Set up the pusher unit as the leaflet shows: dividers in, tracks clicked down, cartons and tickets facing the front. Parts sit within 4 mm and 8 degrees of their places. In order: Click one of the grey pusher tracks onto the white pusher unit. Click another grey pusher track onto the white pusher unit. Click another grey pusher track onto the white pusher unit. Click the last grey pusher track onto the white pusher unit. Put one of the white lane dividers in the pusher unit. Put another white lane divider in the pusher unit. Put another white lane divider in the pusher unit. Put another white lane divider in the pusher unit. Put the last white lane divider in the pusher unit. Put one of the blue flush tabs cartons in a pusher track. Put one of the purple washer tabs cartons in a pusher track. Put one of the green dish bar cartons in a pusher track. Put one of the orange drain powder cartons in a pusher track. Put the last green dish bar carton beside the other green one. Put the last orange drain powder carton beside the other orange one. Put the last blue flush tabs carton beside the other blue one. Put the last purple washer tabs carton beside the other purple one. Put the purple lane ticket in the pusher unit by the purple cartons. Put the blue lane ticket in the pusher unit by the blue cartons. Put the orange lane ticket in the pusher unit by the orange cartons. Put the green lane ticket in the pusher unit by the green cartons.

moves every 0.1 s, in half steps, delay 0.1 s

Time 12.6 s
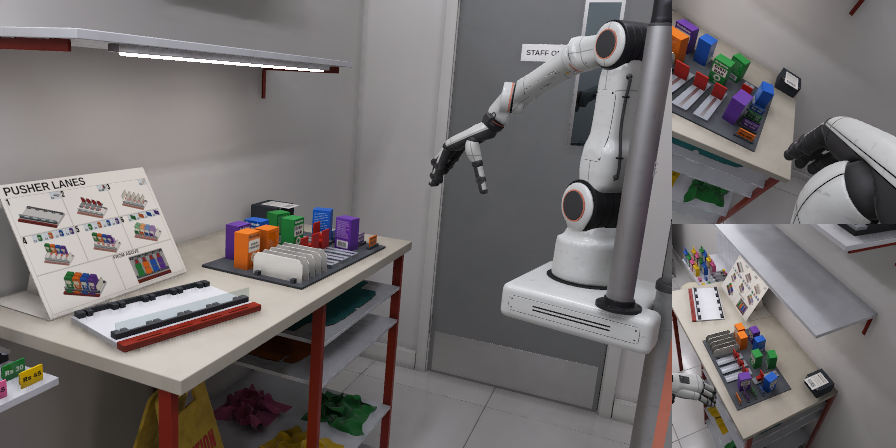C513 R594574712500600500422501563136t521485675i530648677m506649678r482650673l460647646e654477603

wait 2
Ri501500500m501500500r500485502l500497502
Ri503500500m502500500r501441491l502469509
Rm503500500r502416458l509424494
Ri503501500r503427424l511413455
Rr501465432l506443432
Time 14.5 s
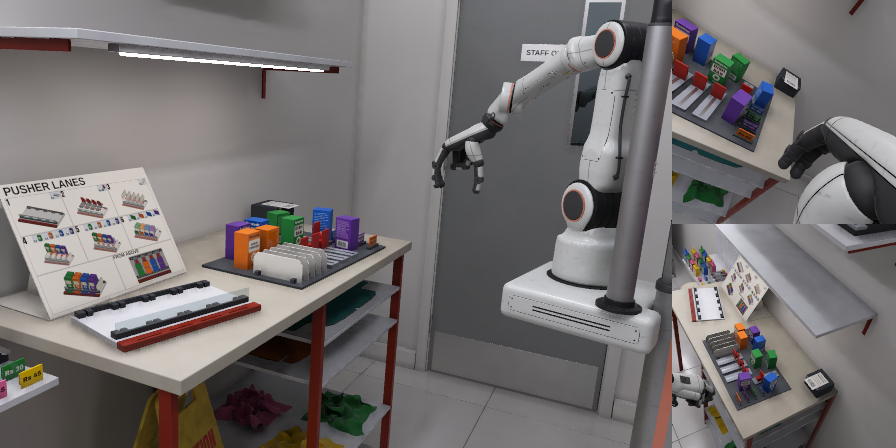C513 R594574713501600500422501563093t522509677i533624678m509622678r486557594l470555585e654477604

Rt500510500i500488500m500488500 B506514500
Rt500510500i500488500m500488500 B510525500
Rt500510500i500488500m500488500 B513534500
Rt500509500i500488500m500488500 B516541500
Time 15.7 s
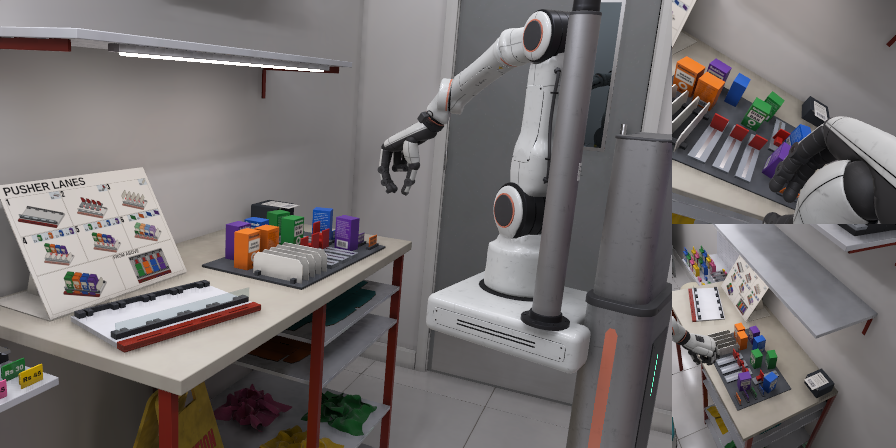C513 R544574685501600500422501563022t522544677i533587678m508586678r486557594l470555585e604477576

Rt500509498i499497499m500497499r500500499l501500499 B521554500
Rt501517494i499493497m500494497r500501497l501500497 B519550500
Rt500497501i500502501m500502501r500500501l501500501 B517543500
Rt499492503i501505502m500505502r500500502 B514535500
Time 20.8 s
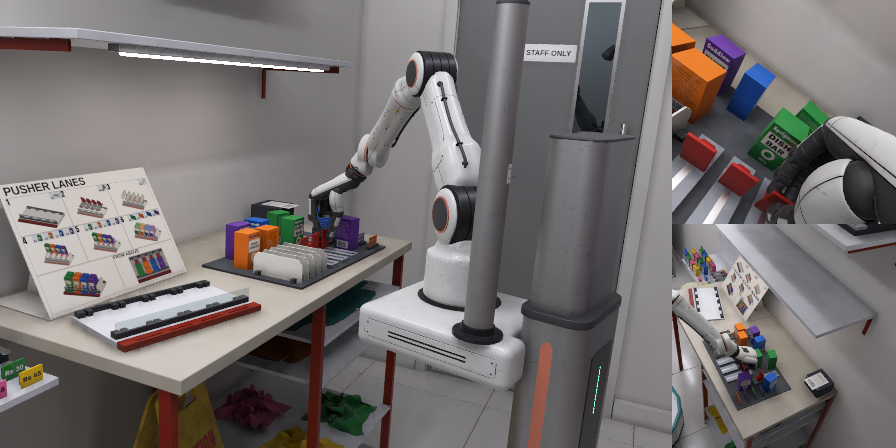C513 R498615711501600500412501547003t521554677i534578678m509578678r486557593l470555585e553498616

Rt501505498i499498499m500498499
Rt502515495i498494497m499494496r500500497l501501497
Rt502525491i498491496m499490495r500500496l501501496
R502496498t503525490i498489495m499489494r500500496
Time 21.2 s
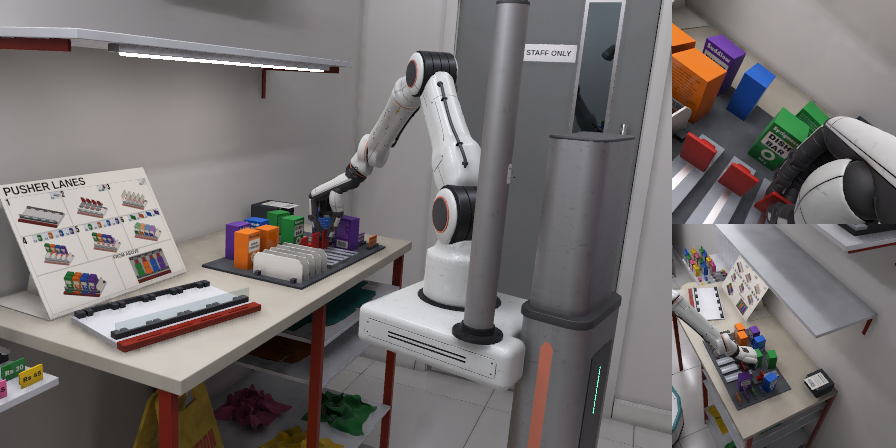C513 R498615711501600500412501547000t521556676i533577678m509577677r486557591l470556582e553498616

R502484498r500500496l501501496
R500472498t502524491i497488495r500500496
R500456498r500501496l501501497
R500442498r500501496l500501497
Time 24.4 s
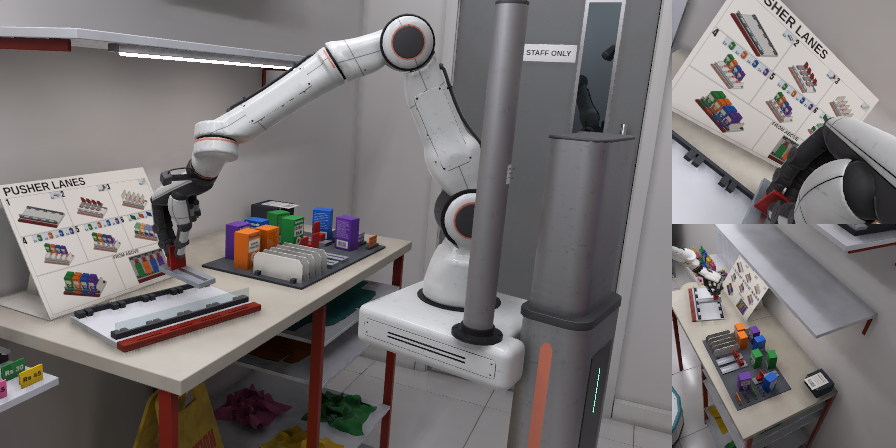C513 R415600587504599513425495566000t521556676i534577678m509577677r485560580l469559573e532485561

R494512485
hold
hold
hold
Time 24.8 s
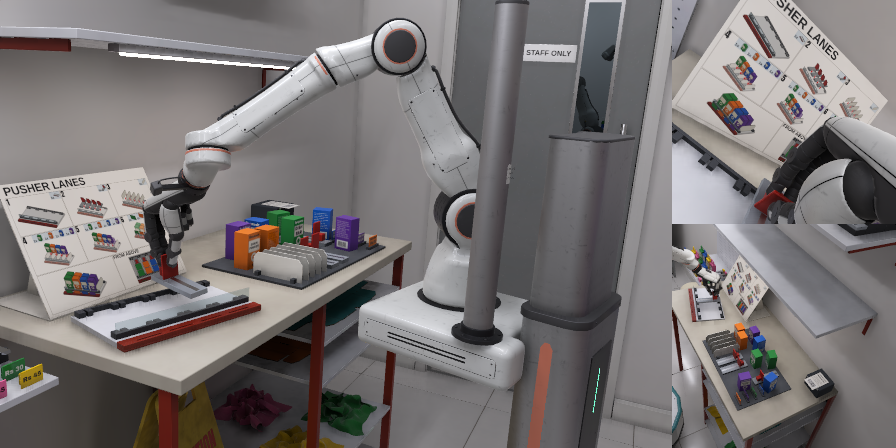C513 R413603583504599513425494566000t521556676i534577678m509577677r485560580l469559573e528487560

hold
hold
R504498502
R505496505
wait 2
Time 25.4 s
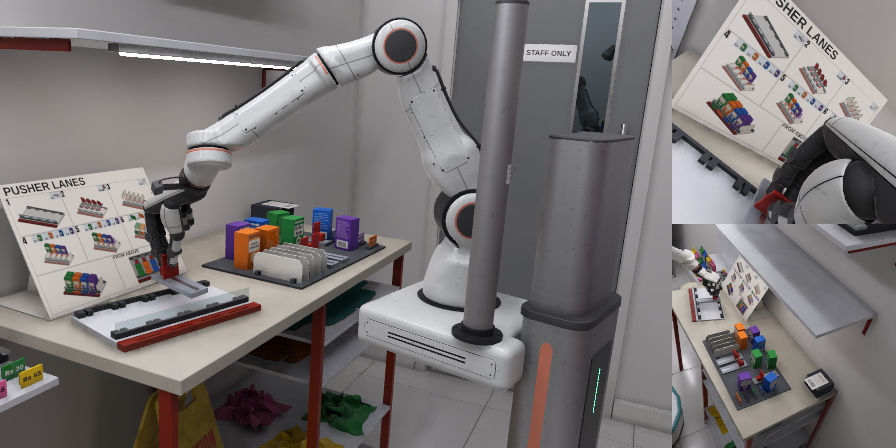C513 R414603584504599513425494566000t521556676i534577678m509577677r485560580l469559573e528487560

hold
R502512502504500500500
R503526504506498503500
R506530503
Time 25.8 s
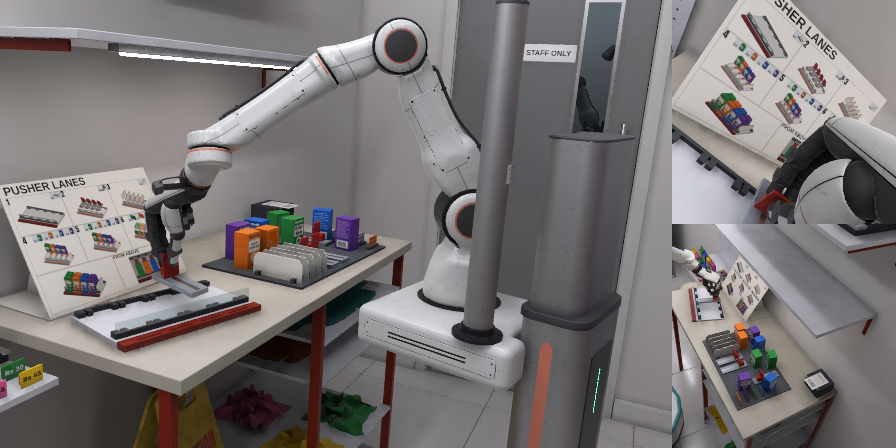C513 R414603584503599514425493566000t521556676i534577678m509577677r485560580l469559573e528487560

R506524499
R504518499
R504512499498500500500
R504506499496500498500
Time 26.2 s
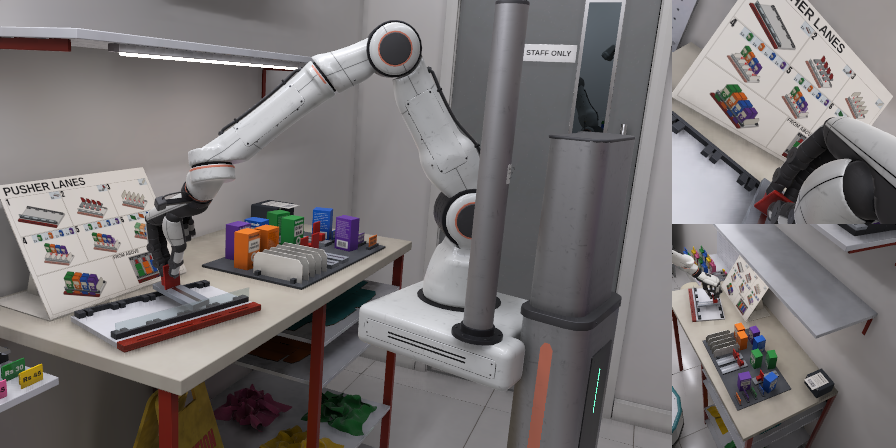C513 R414609585502599515425492565000t521556676i534577678m509577677r485560580l469559573e525488560

R504504499497500496500
R502504500497500496500
R498502502495500495500
R498502502
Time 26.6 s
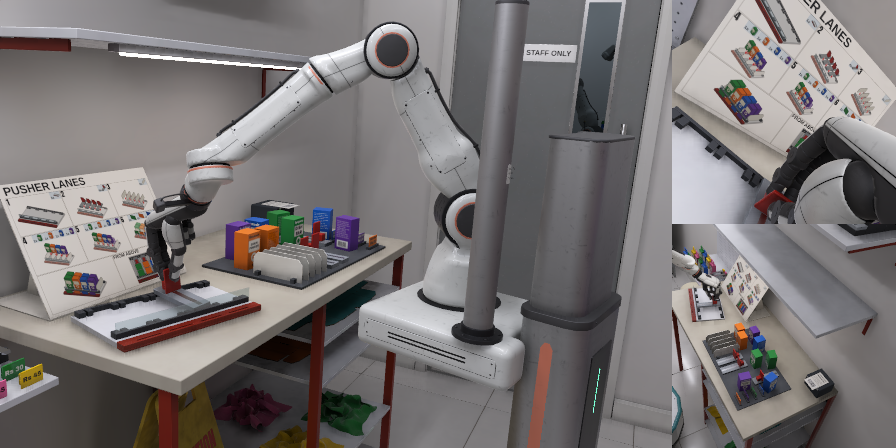C513 R414611584505599513424495565000t521557676i534577678m509577677r485560580l469559573e524489560

R498500502
R498498498
R500496498498500502500
R504500500493500505500
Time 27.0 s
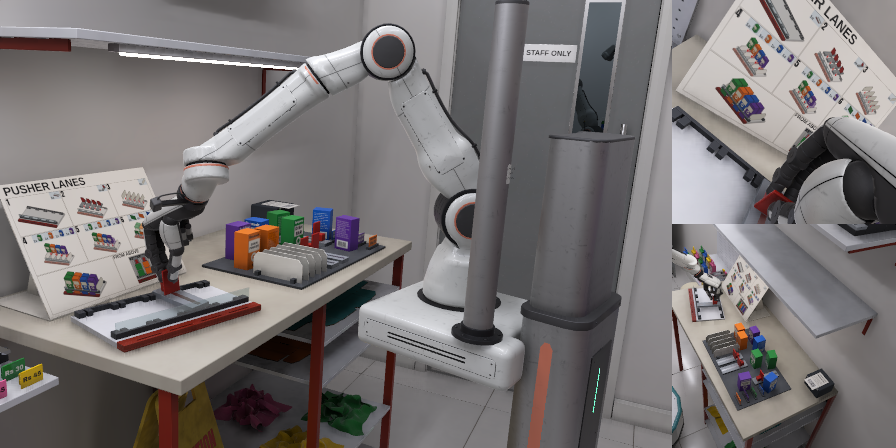C513 R413612584507599511424498565000t521556676i534577678m509577677r485560580l469559573e523490561

R509502507491500511500
R511504509488500513500
R511504509489500511500
R507504507
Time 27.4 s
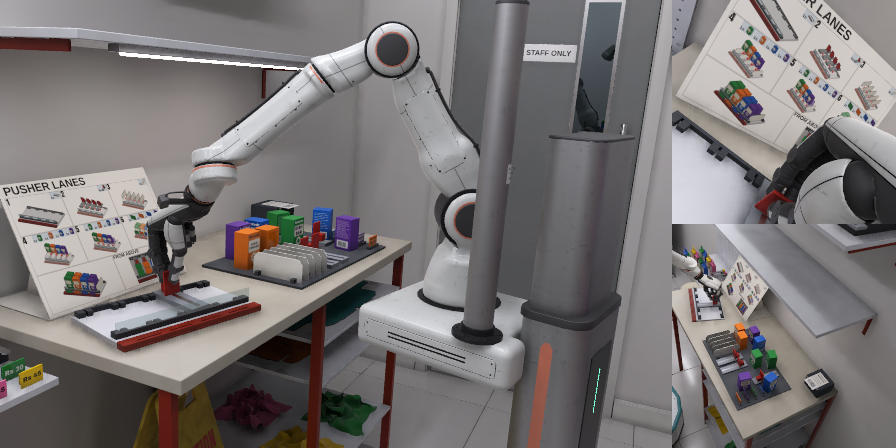C513 R414613585501600505424497565000t521556676i534577678m509577677r485560580l469559573e525488562

R506504503
hold
hold
R504508500t502527489i497485494m499487494
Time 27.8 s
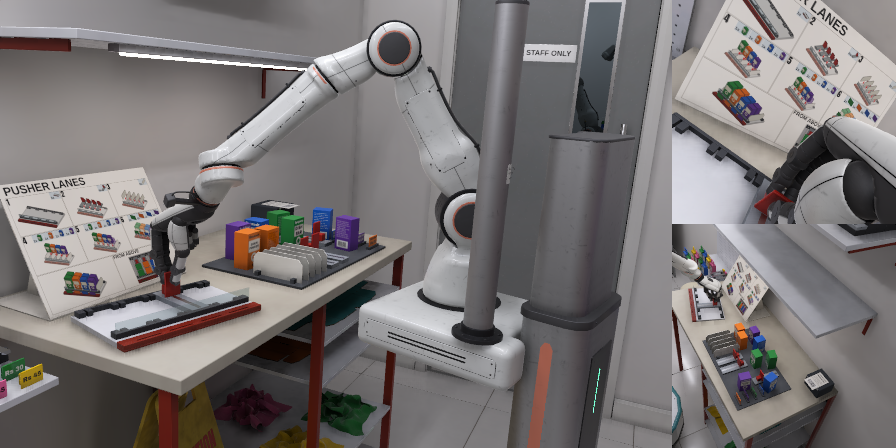C513 R415614585499600502424497565000t521556676i534577678m509577677r485560580l469559573e526488563

R504516500t504538483i495480492m499482491
R504524500t504539481i495479491m499481490
R504532500r500501499
Rt505540481i497480491
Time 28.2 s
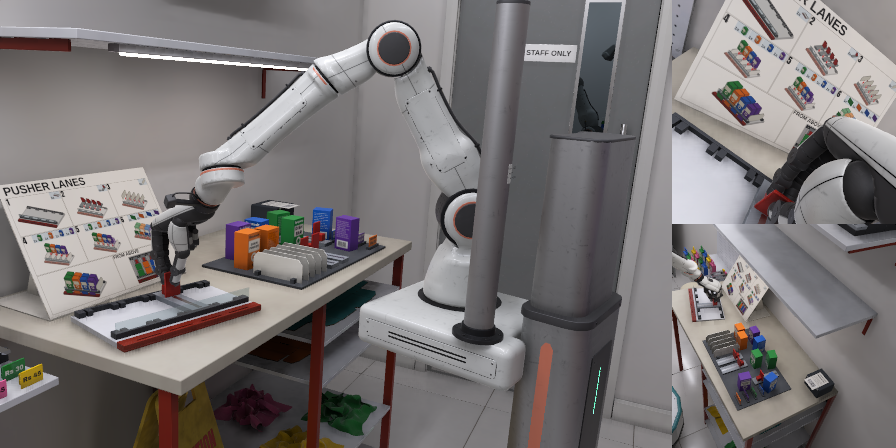C513 R414614585498600502424497565000t521557676i533576678m513576677r485560580l469559573e525488563

hold
R504532500
hold
hold
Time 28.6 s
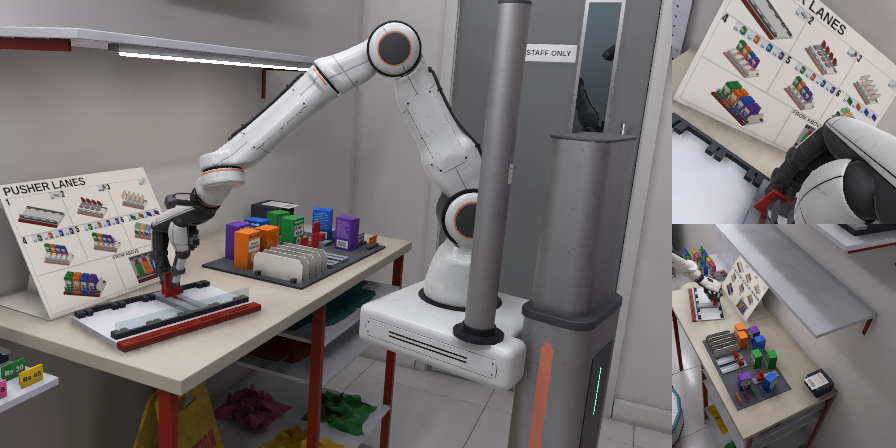C513 R415614586497600502425496566000t522556676i536575677m513576677r486561579l469559573e525488563

R506538501
R506544501
R508548501
R508550501
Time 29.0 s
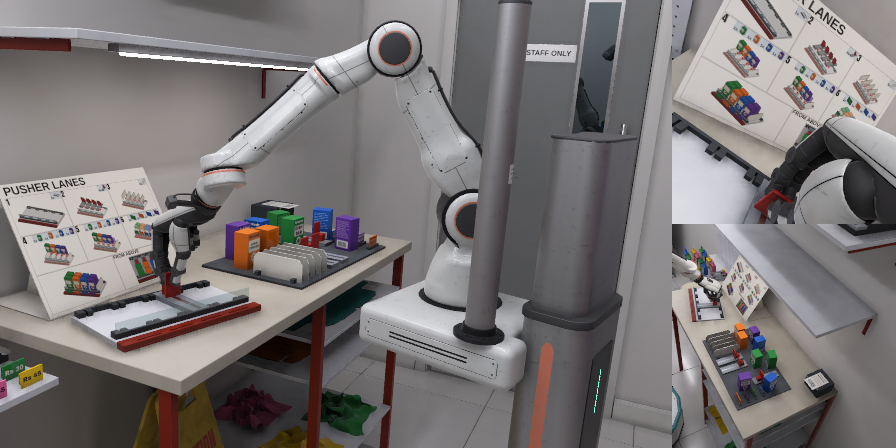C513 R415614586497600502425496566000t522556676i536575677m513576677r486561579l469559573e526488563

R508552501
R508548501
R506532501
R504516500
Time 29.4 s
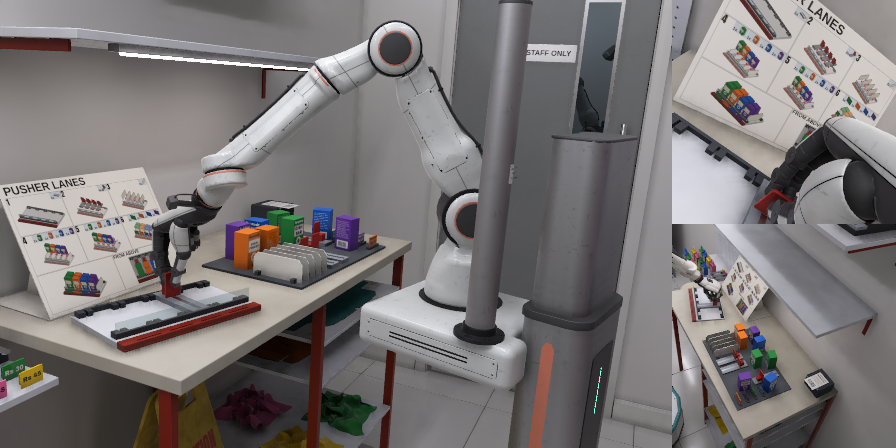C513 R415615586496600502425496566000t522557676i536575677m513576677r486561579l469559573e526488563

R502502500
R502490498
R500490498
R500490500
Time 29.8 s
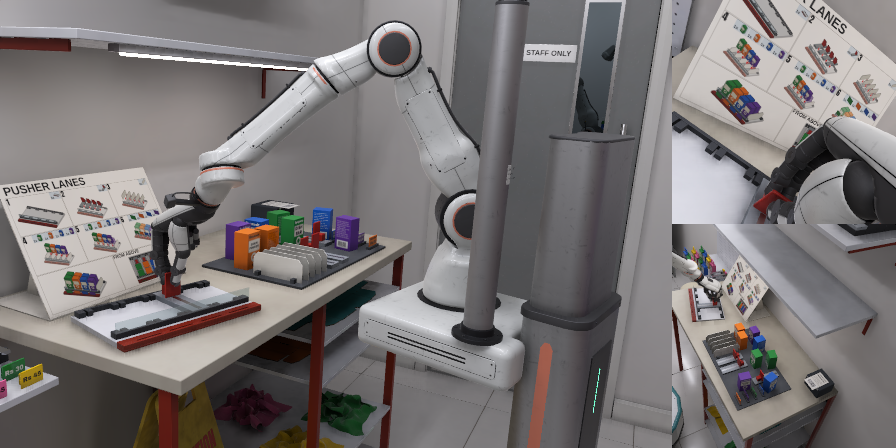C513 R415614586499600502425498566000t523556676i536576678m513576677r486561579l469559572e526488563

hold
hold
R502492498t502521492i496491496m496490495
Rt500501500i500500501m500499500
Rt500499500i500501500m500501500
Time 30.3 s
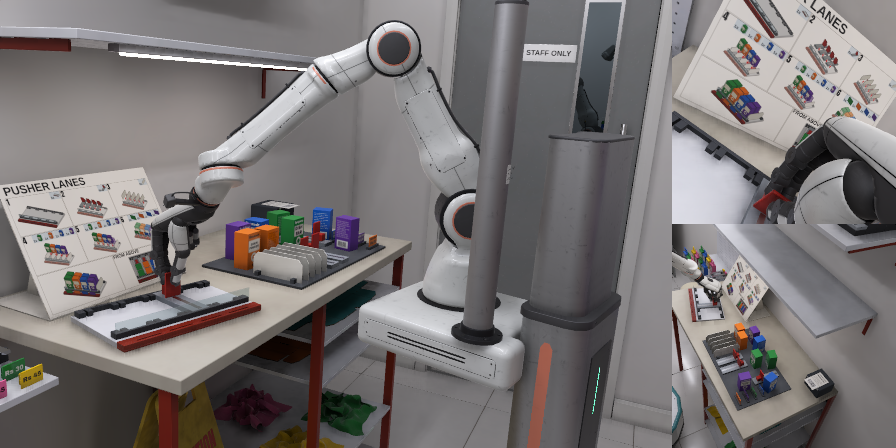C513 R415614586499600502425498566000t522556676i535576678m512577678r486561579l469559572e526488563

R502492500t500499500i501501500m501501500
R502492500t500499499i500502499m500502499
R504492500t500498499i500502499m500502499
R504486500t500492500i499508500m499509500r500498505l501498503
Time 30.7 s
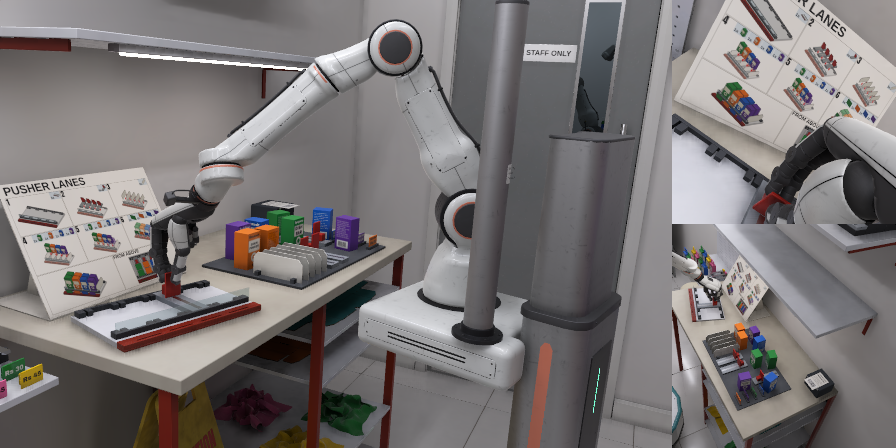C513 R415613585498600502424497565004t522553677i536578678m513578678r486561579l469559573e527487563

R504476500i499507500m498507500l501496505
R502458500t500496501i498505501r500497510l501497508
R504444502t499500500m497501500l500499505
R512438514r500500505l501500503
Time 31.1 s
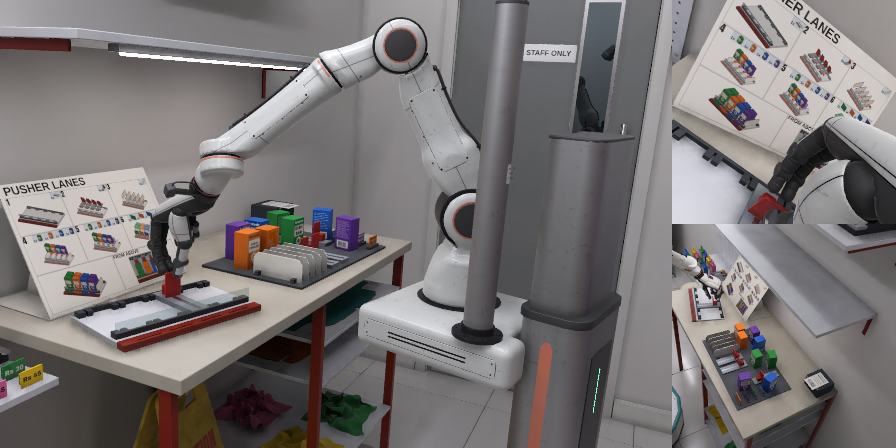C513 R415607585498600502424497566019t522546677i535586678m512586677r486558585l469556578e530486563

R524438531500496500500r500500503l501500502
R541436556498494500500r500500503l501500502
R559436578498494498500l500500503
R569442595500494498500r500499502
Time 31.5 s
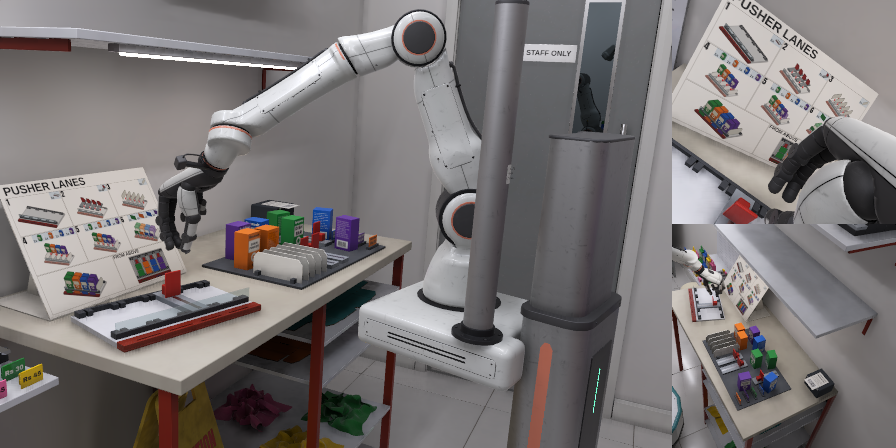C513 R419594592498600502423498564017t521547676i534586678m509586677r486558591l470556582e540482564

R572454602500494500500l500500502
R574468604500494500500
R576478604500494498500
R576488604500494498500
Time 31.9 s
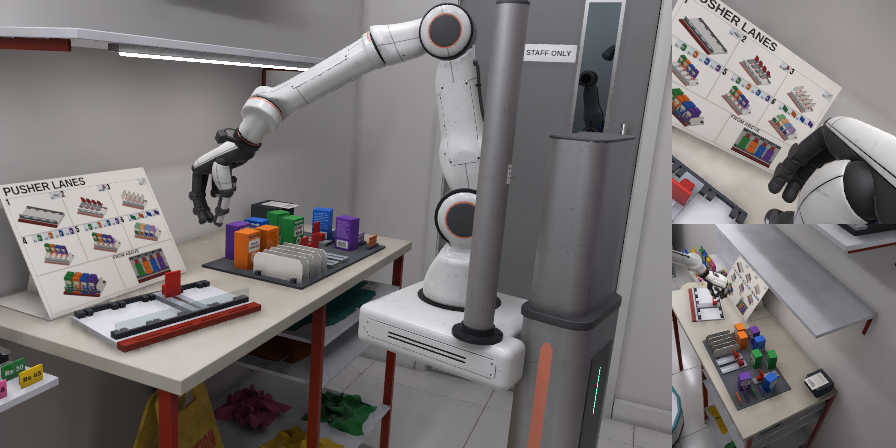C513 R434584613498600501420498560017t521547676i534586678m509586677r486557593l469556584e554478566

R574494602500494498500
R570502597502494498500
R569508593502494498500
R571516593500494498500
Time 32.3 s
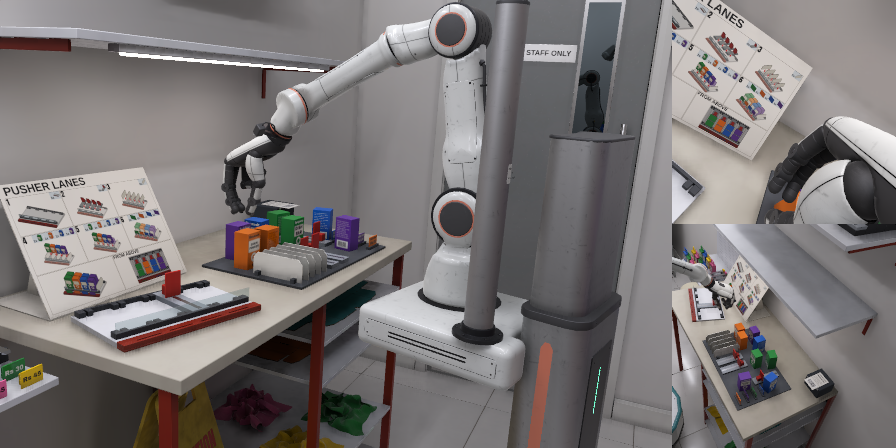C513 R449583635499600500417499556017t521547676i534586678m509586677r486557594l469556584e558478568

R569522593500494498500
R570530597502494498500
R572536600502494498500
R574544600502494498500
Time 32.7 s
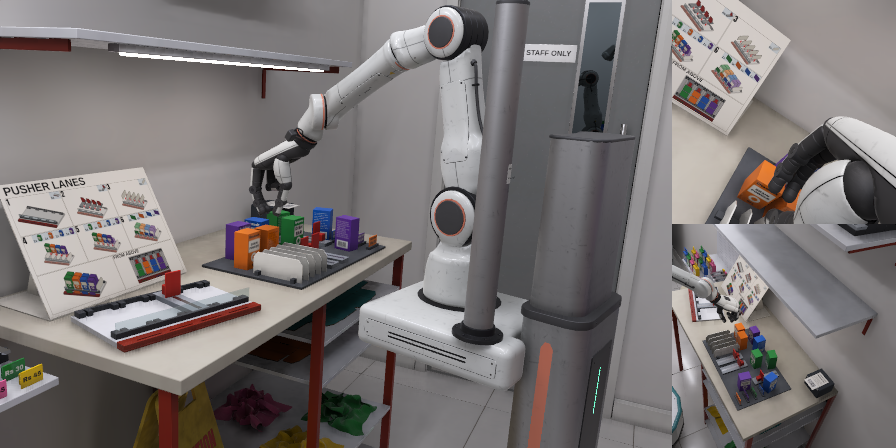C513 R463588656499600500415500552017t521547676i534586678m509586677r486557594l469556584e557479574

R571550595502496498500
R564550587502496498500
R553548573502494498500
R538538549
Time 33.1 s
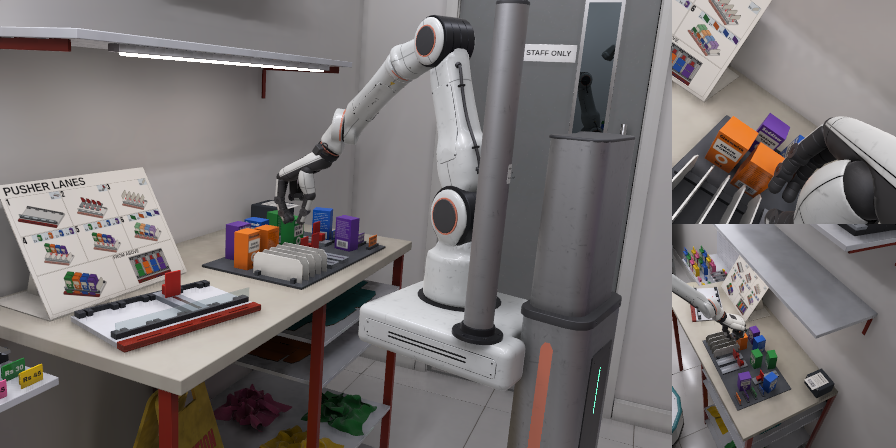C513 R478598677500600500413500549017t521547676i534586678m509586677r486557594l469556584e554482588

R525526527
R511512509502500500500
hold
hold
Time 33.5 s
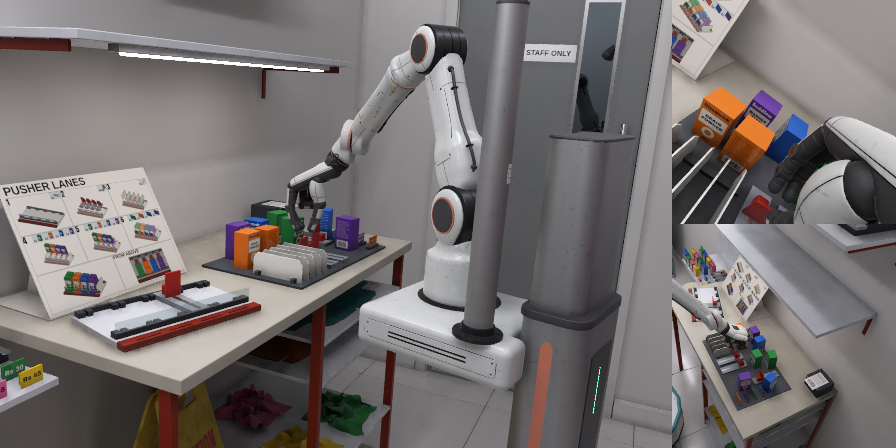C513 R483604685500600500412500547017t521547676i534586678m509586677r486557594l469556584e553485595

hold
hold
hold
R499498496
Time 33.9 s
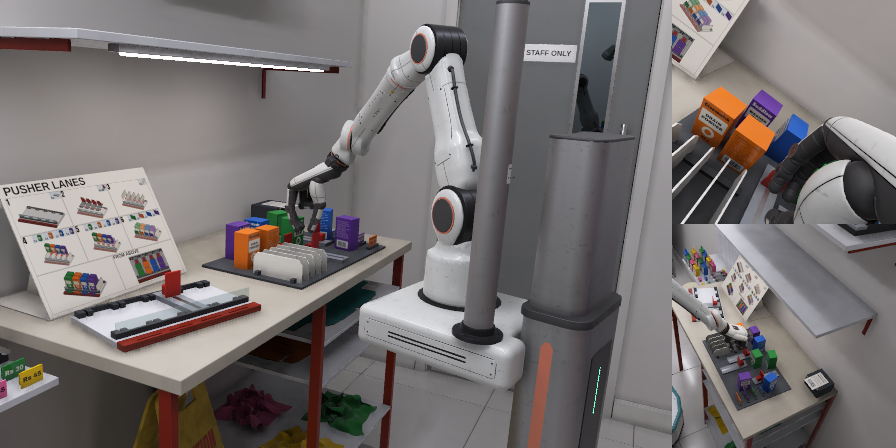C513 R483604685500600500412500547017t521547676i534586678m509586677r486557594l469556584e553485595

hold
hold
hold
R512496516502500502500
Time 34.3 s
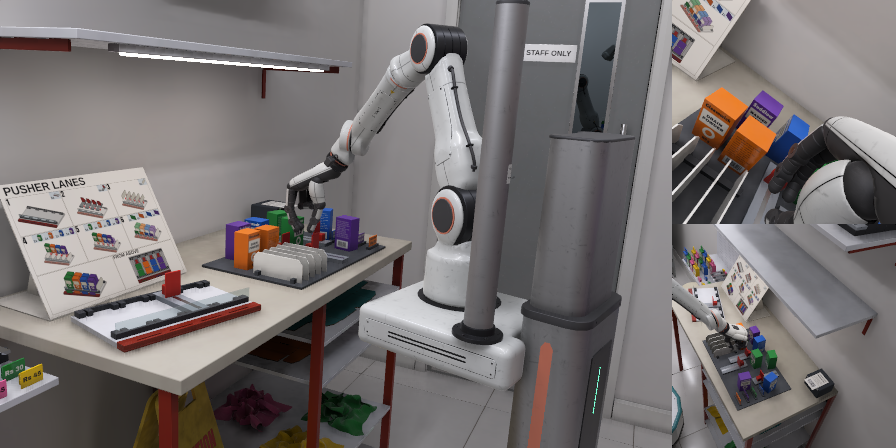C513 R483604684500600500412500547017t521547676i534586678m509586677r486557594l469556584e553485595

R526496535503500504500
R538494553505500509500
R541494560506500513500
R531498546505500511500
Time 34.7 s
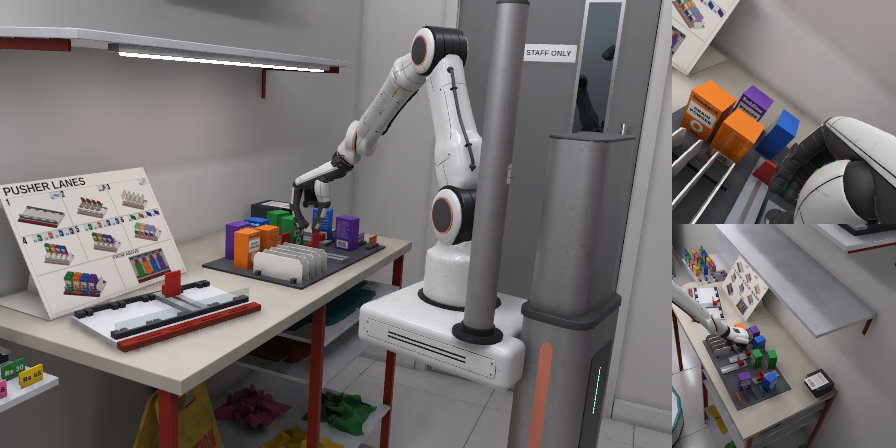C513 R488604693496600503412495547017t521547676i534586678m509586677r486557594l469556584e555487600

R518506520503500506500
R505504505
hold
hold
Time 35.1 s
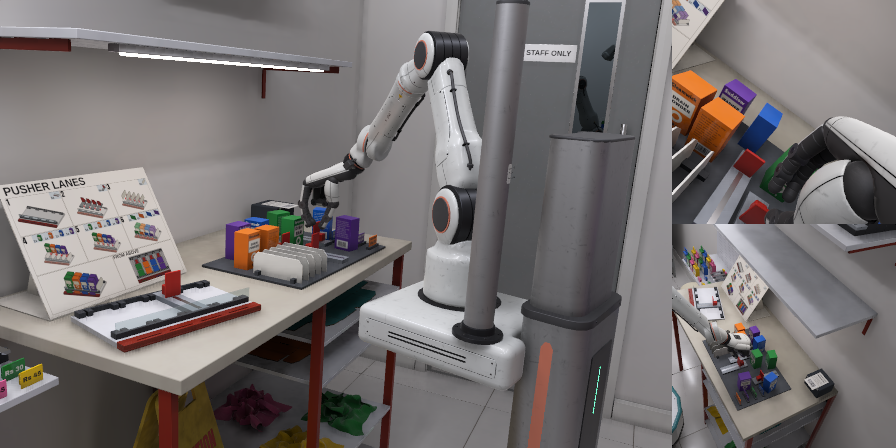C513 R491604698491599505412490547017t521547676i534586678m509586677r486557594l469556584e556488602

R499512496
R499528496
R500542496
R500542498
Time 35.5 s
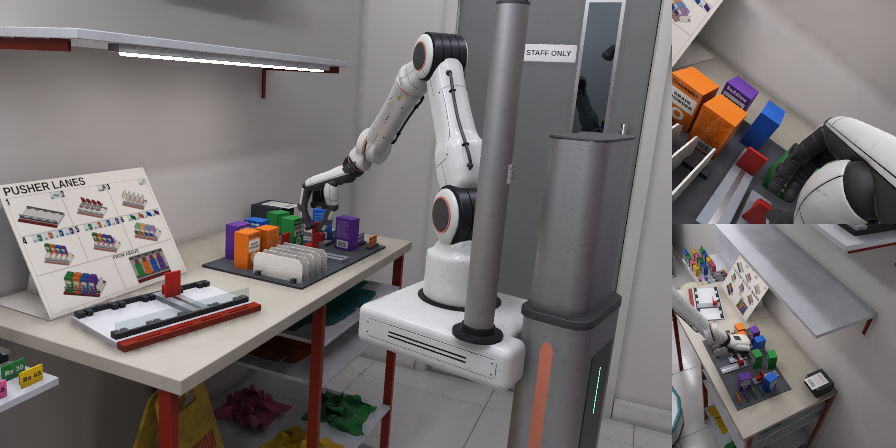C513 R490608698491600505412490547017t521547676i534586678m509586677r486557594l469556584e555489603

R502536496
R500524498
R502510498
hold
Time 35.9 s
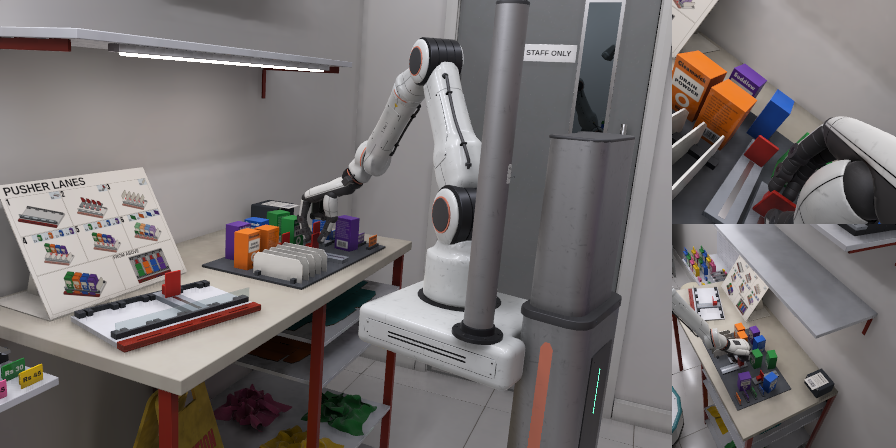C513 R490615698491600505412490547017t521547676i534586678m509586677r486557594l469556584e554491607

hold
R500498498
Rt500502500i500496499m500498500
Rt500504500i500494499m500496500
hold
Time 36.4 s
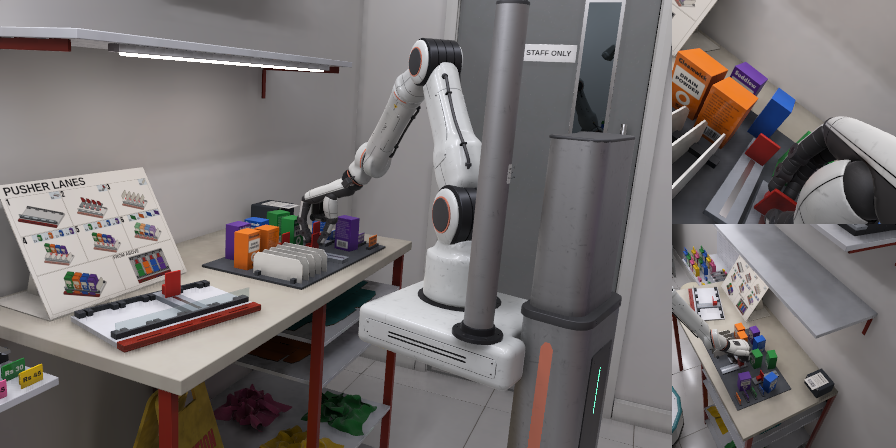C513 R490616698491600505412490547017t521548676i534585678m509586677r486557594l469556584e554491607

Rt500504500i500496500m500496500
Rt500503500i500496500m500496500
Rt500503500m500496500
Rt500504500i500498500m500495500
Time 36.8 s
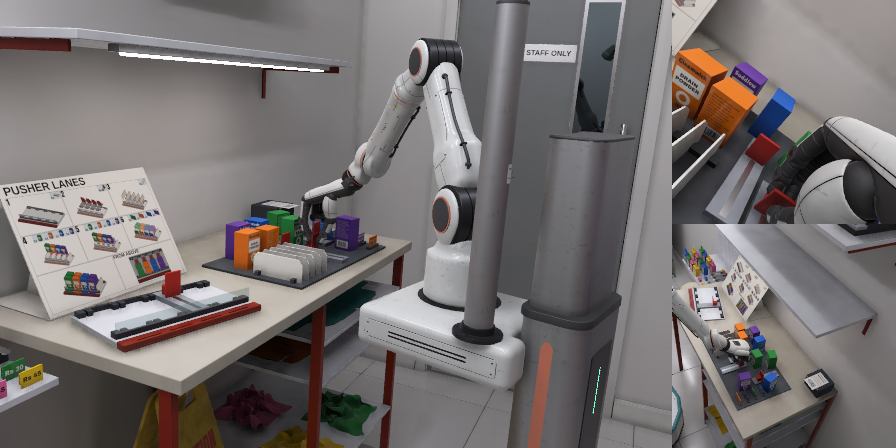C513 R490616698491599505412490547005t521553676i534578678m509580678r486557594l469556584e554491607

Rt500504500i500501500m500495500
Rt500499500m499499500
Rt501508497i499495498m499497498r500501499l501500499
Rt502517494i498491497m499493496r500500496l501501496
Rt503525491i497488496m499489495
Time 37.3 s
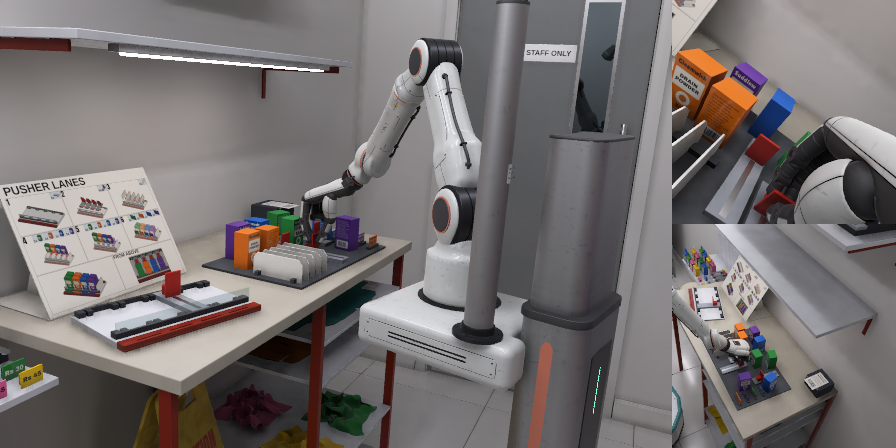C513 R490616698491599505412490547003t521554677i534578678m509578678r486557593l470556584e554491607

R502494498m499490495r500500496l501501496
R500484498i497489496m499489495r500500496l501501497
R500472498r500500496l501501497
R500456498r500501496l500501497
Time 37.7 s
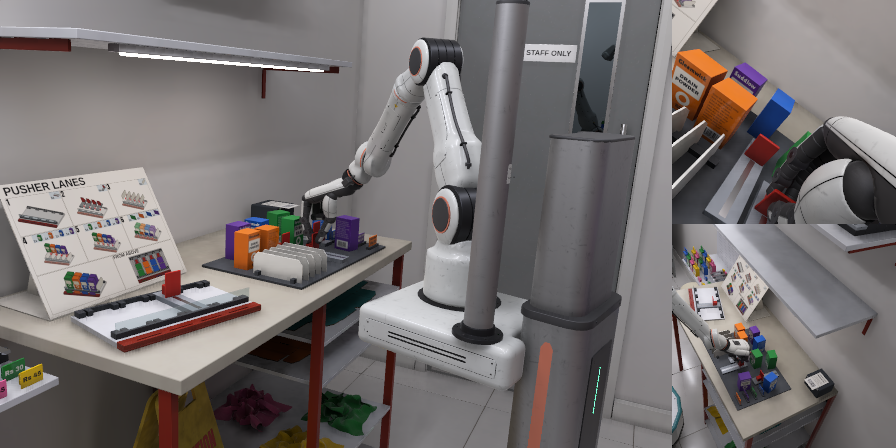C513 R490615698491599505412490547000t521556676i533577678m509577677r486557588l470557579e554491607

R502442498t502523491r500501496l500501497
R500428498
R499420496r499501496l500501497
R490418487
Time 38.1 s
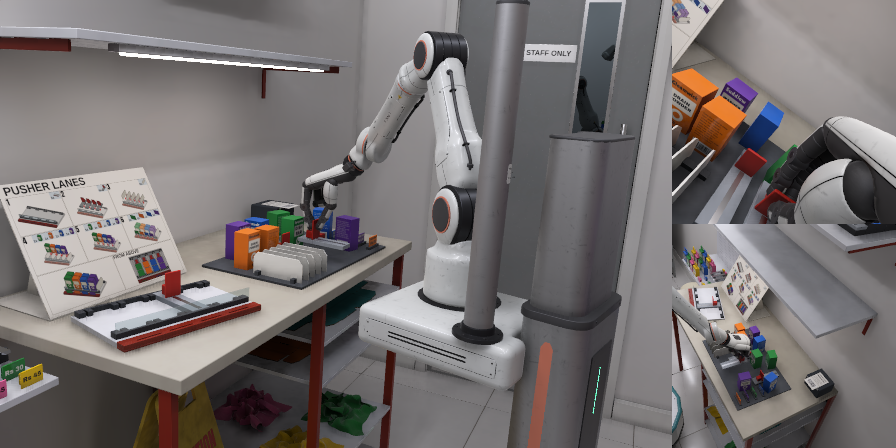C513 R490601697491599505412490547000t521556676i533577678m509576677r486558583l470558575e556486599

R479422471
R461422443500504498500i498488496r500502498l500501498
R444424416502506498500
R428430398502506498500
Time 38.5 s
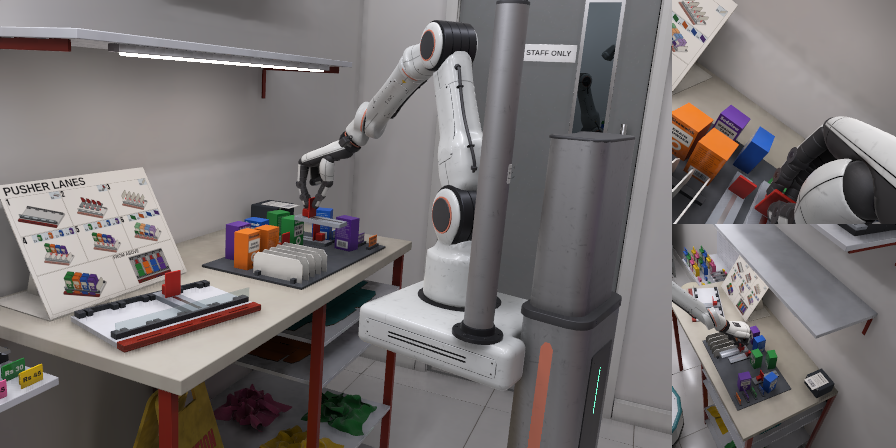C513 R486587691492600505413490548000t521556676i533577678m509576677r486559581l469559573e557483590

R425444392502506496500r499502499
R423458392500506496500
R423466392500504498500
R424474396500504500500
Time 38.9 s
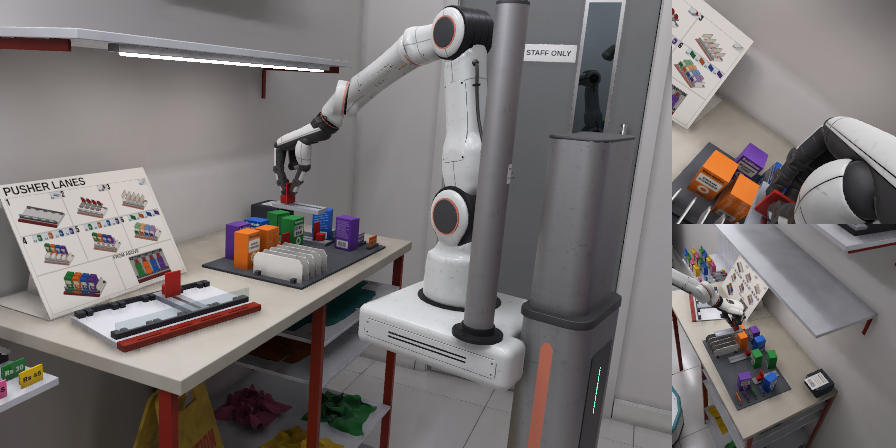C513 R471575669494599508415491552000t521556676i534576678m509577678r485561579l469560572e561478572

R430480401500504500500
R431484403500504500500
R431488403498504498500
R430492401498506498500
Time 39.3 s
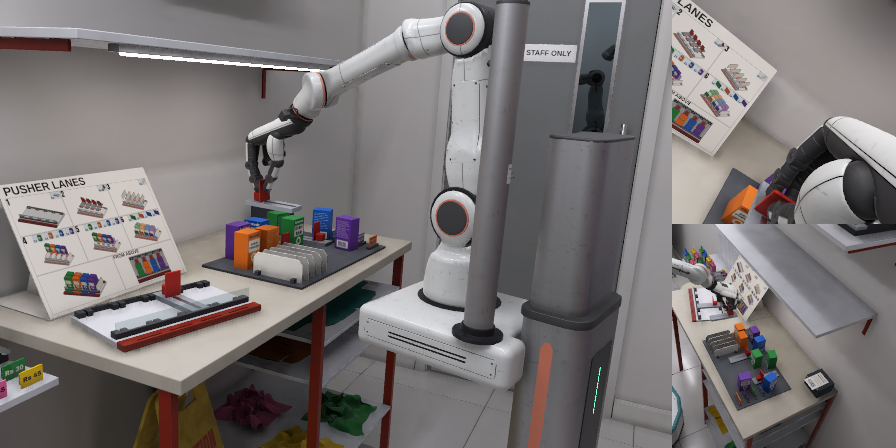C513 R455570647496599510417491554000t521556676i534576678m509577678r485561579l469560572e564477565

R426496396500506498500
R423500392500504500500
R419502387500504500500
R421508387498504498500
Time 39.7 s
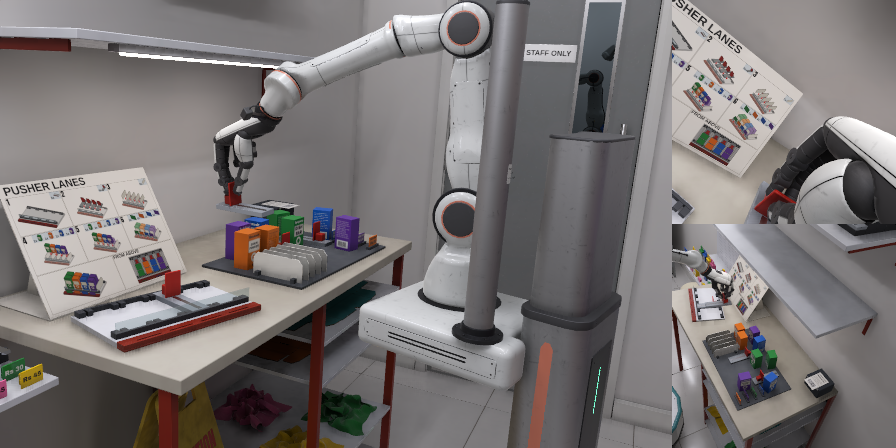C513 R439569625498599511419492558000t521556676i534576678m509577678r485561579l469560572e561477564

R421514387498506498500
R421522389500506498500
R425530392500504500500
R427542394500504500500
